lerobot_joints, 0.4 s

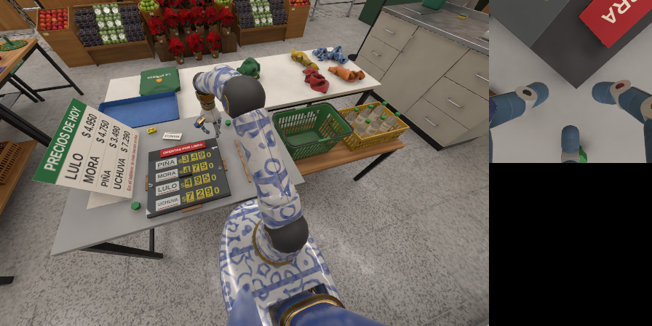R joints -7 42 5 76 -4 63 0, 605 99 74, -1 -1 -100, 97 23 -1, 46, tips 0 -31 146, 27 15 147, -27 15 146. Torso joints 508. Base. Camera 7 130 669, 52 -17 -84, -30 -95 0
{"j1.pos": -7.4, "j2.pos": 42.1, "j3.pos": 5.0, "j4.pos": 75.8, "j5.pos": -4.2, "j6.pos": 62.8, "j7.pos": -0.3, "grip.pos": 32, "thumb_x.pos": 0.0, "thumb_y.pos": -30.9, "thumb_z.pos": 146.5, "index_x.pos": 26.6, "index_y.pos": 15.3, "index_z.pos": 146.5, "middle_x.pos": -27.0, "middle_y.pos": 15.4, "middle_z.pos": 146.4, "t1.pos": 508.0, "forward.pos": 0.0, "left.pos": 0.0, "turn_left.pos": 0.0}

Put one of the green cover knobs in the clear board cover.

{"j1.pos": -0.2, "j2.pos": 57.8, "j3.pos": 5.2, "j4.pos": 47.8, "j5.pos": -5.4, "j6.pos": 74.1, "j7.pos": -13.8, "grip.pos": 32, "thumb_x.pos": 0.0, "thumb_y.pos": -31.0, "thumb_z.pos": 146.5, "index_x.pos": 26.9, "index_y.pos": 15.0, "index_z.pos": 146.4, "middle_x.pos": -26.5, "middle_y.pos": 15.1, "middle_z.pos": 146.3, "t1.pos": 508.0, "forward.pos": 0.0, "left.pos": -0.2, "turn_left.pos": 0.0}
